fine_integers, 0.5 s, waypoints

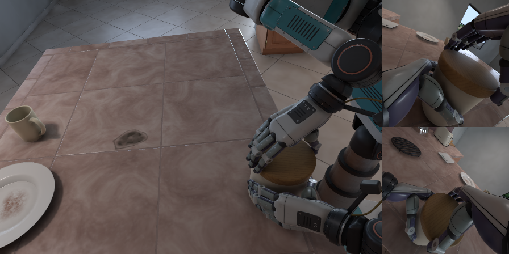R 357 180 145, 3 2 -100, 97 26 3, 93, tips 16 -20 117, 22 116 112, 4 118 116, -13 116 114, -28 105 96. L 360 190 75, 0 -89 -46, -100 0 0, 93, tips 15 19 119, 22 -113 115, 4 -110 120, -12 -107 119, -28 -100 99. Camera 534 491 588, 3 -70 -72, -100 5 -8
35693,17953,14533,19073,24847,470,9310,1583,-2038,11689,2192,11601,11225,371,11771,11607,-1270,11553,11407,-2812,10530,9556,36025,18991,7541,15490,-15535,9470,9310,1524,1882,11879,2163,-11255,11468,400,-11048,12036,-1228,-10659,11914,-2840,-9976,9914

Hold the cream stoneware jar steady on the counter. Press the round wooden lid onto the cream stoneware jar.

35726,17941,15529,19141,24823,436,9310,1346,-2978,10914,2088,12450,10439,350,12655,10824,-1284,12236,10822,-2919,11703,8566,36019,20074,8085,15487,-15512,9459,9310,1703,2715,11301,2150,-11913,10887,400,-11943,11364,-1244,-11878,11071,-2848,-11044,9225
